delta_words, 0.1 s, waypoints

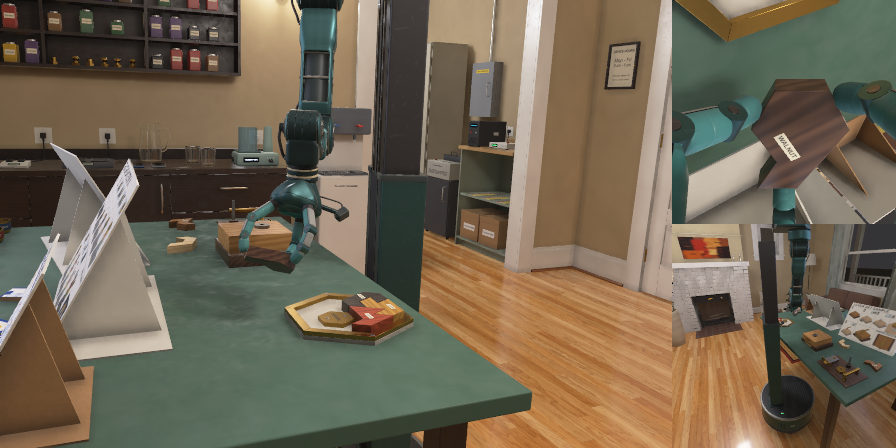R -95 270 1019, -23 82 -53, -25 -57 -78, 74, tips 0 -26 153, 39 22 153, -56 32 153. Base. Camera 386, 1 20 98, 100 -3 0

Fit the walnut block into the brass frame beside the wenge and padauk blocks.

R right 10 down 6 near 10 tipnear 4 cw 31 tipright 10 close 14t500502499i493496499m508495501 B500500500
